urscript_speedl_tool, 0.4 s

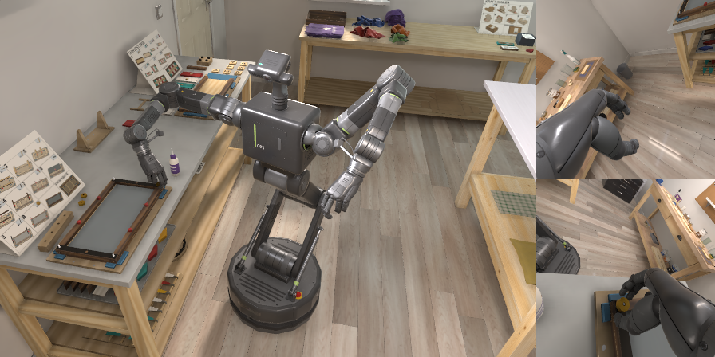R -452 1060 1318, -3 100 1, 70 3 -71, 31, tips 15 24 124, 24 70 125, 6 70 125, -10 40 66, -21 39 59. L 220 848 925, 0 100 0, 75 0 66, 46, tips 15 -16 124, 24 -77 125, 6 -77 125, -10 -40 66, -22 -39 60. Base. Camera 1119, 1 62 79, 100 -1 0

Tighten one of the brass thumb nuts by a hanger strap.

speedl(in_tool([-0.004, 0.002, -0.001, -0.02, -0.01, -0.83]), a=5) # right
rq_move(172) # right
set_thumb([0.000, 0.000, 0.000]) # right
set_index([0.000, 0.000, 0.000]) # right
set_middle([0.000, 0.000, 0.000]) # right
set_ring([0.000, 0.000, 0.000]) # right
set_little([0.000, 0.000, 0.000]) # right
speedl(in_tool([-0.003, -0.002, 0.001, 0.00, 0.00, 0.00]), a=5) # left
rq_move(133) # left
set_thumb([0.000, 0.000, 0.000]) # left
set_index([0.000, 0.000, 0.000]) # left
set_middle([0.000, 0.000, 0.000]) # left
set_ring([0.000, 0.000, 0.000]) # left
set_little([0.000, 0.000, 0.000]) # left
set_base([0.000, 0.000, 0.000])
